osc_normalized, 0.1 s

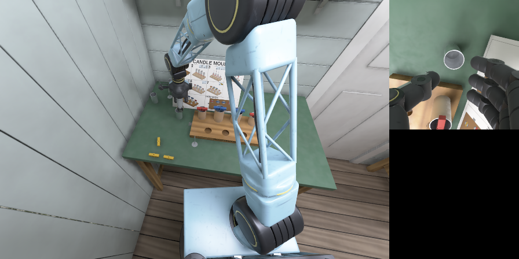R 656 248 93, 8 1 -100, 100 -1 8, 45, tips 0 -35 176, 30 33 178, 0 33 178, -30 33 178. Base. Camera 13 199 745, 58 -3 -82, -5 -100 0

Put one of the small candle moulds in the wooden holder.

[0.007, 0.026, -0.042, 0.005, -0.009, 0.018, 0.28, 0.000, 0.000, 0.000, 0.000, 0.000, 0.000, 0.000, 0.000, 0.000, 0.000, 0.000, 0.000, 0.000, 0.000, 0.000]
